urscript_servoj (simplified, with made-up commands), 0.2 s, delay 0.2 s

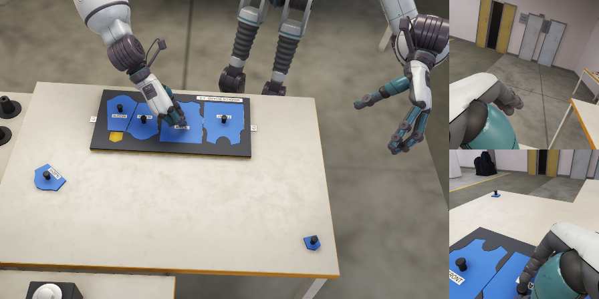R joints 94 48 -111 98 113 -19 0, 636 -68 37, -31 43 -85, 81 59 1, 9, tips 21 37 153, 24 77 155, 9 56 79. L joints 20 39 22 125 39 -72 66, 650 457 316, 57 -48 -66, -71 -70 -10, 119, tips 21 13 152, 30 -130 154, 6 -130 154. Torso joints 524. Camera 1408 330 1089, -56 -18 -81, -39 92 7
right: servoj([1.6408, 0.8354, -1.9318, 1.7161, 1.9671, -0.3368, -0.0067])
right: rq_move(236)
right: set_thumb([0.021, 0.037, 0.153])
right: set_index([0.024, 0.077, 0.155])
right: set_middle([0.009, 0.056, 0.079])
left: servoj([0.3482, 0.6720, 0.3833, 2.1786, 0.6750, -1.2598, 1.1524])
left: rq_move(0)
left: set_thumb([0.021, 0.013, 0.152])
left: set_index([0.030, -0.130, 0.154])
left: set_middle([0.006, -0.130, 0.154])
set_torso([0.524])

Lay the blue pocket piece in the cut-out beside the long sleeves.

right: servoj([1.6458, 0.8788, -1.8728, 1.7051, 2.0204, -0.4157, -0.0672])
right: rq_move(219)
right: set_thumb([0.021, 0.032, 0.153])
right: set_index([0.023, 0.084, 0.155])
right: set_middle([0.009, 0.055, 0.090])
left: servoj([0.3494, 0.6728, 0.3837, 2.1792, 0.6756, -1.2604, 1.1530])
